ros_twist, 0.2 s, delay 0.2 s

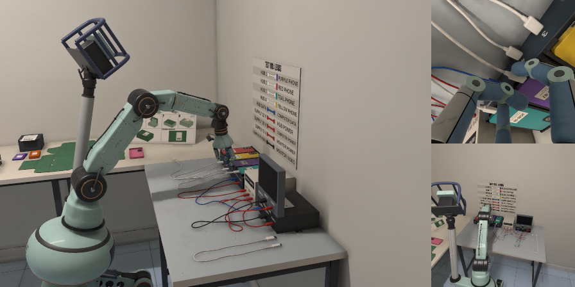R 568 143 76, 13 1 -99, 99 2 13, 26, tips 0 22 108, 18 10 142, -17 10 142. Base. Camera 133 -1500 710, 22 93 -30, 97 -24 -2

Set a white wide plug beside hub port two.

twist: {linear: {x: -0.142, y: -0.128, z: 0.072}, angular: {x: -0.02, y: -0.06, z: 0.04}}
gripper: {position: 0.032}
thumb: {thumb_x: 0.000, thumb_y: -0.020, thumb_z: 0.006}
index: {index_x: 0.000, index_y: 0.000, index_z: 0.000}
middle: {middle_x: 0.000, middle_y: 0.000, middle_z: 0.000}
cmd_vel: {linear: {x: 0.000, y: 0.000}, angular: {z: 0.00}}
